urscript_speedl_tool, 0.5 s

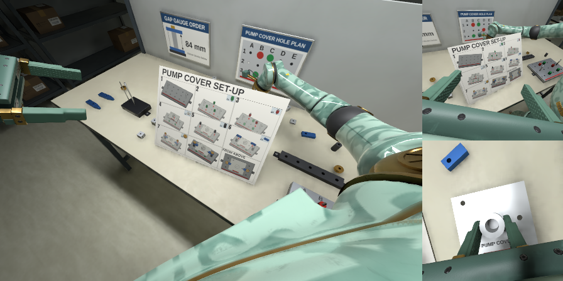R 154 509 570, -32 93 18, 49 0 87, 40. L -261 192 258, 78 44 44, 45 9 -89, 110. Base. Camera 1392, 0 80 60, 100 0 0

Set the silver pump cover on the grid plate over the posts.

speedl(in_tool([0.011, 0.001, -0.034, 0.00, 0.00, 0.00]), a=5) # right
rq_move(255) # right
speedl(in_tool([0.000, 0.000, 0.000, 0.00, 0.00, 0.00]), a=5) # left
rq_move(0) # left
set_base([0.000, 0.000, 0.000])
